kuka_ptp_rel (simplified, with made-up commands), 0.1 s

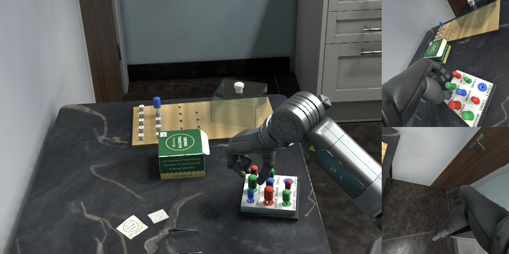R joints 152 38 -82 98 -89 97 -121, 565 -148 236, 0 0 -100, 100 0 0, 96, tips 15 -12 123, 21 106 124, 4 106 125, -13 107 122, -28 104 102. L joints 145 107 -87 116 101 -82 -6, 428 464 67, 4 -1 -100, -95 31 -5, 25, tips 15 -27 124, 23 -67 126, 7 -66 125, -10 -40 66, -21 -39 59. Torso joints 40. Camera 63 1330 796, 42 -73 -55, -88 -47 -5

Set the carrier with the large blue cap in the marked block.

L: PTP_REL {A1 0.00, A2 -1.93, A3 0.71, A4 -1.23, A5 0.44, A6 -0.64, A7 0.46}
L: GRIP(24.9)
